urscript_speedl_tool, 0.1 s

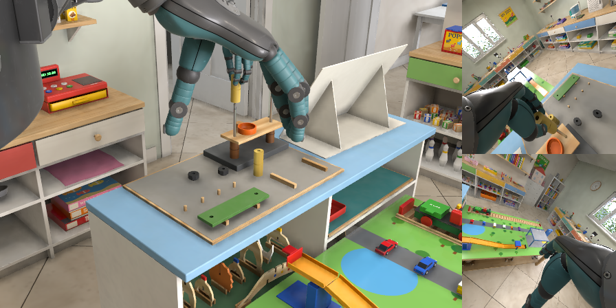R 3 197 470, 0 100 0, 100 0 7, 96, tips 15 -12 123, 21 106 124, 4 106 125, -13 107 122. L 15 423 1303, 0 100 1, -49 -1 87, 17, tips 15 -30 124, 24 -61 125, 6 -63 125, -10 -43 56. Base. Camera 682, 0 44 90, 100 -1 0

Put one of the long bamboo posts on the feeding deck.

speedl(in_tool([0.000, 0.000, 0.000, 0.00, 0.00, 0.00]), a=5) # right
rq_move(0) # right
set_thumb([0.000, 0.000, 0.000]) # right
set_index([0.000, 0.000, 0.000]) # right
set_middle([0.000, 0.000, 0.000]) # right
set_ring([0.000, 0.000, 0.000]) # right
speedl(in_tool([0.006, -0.007, 0.061, 0.00, 0.00, 0.00]), a=5) # left
rq_move(249) # left
set_thumb([0.000, 0.000, 0.000]) # left
set_index([0.000, 0.000, 0.000]) # left
set_middle([0.000, 0.000, 0.000]) # left
set_ring([0.000, 0.000, 0.000]) # left
set_base([0.000, 0.000, 0.00])
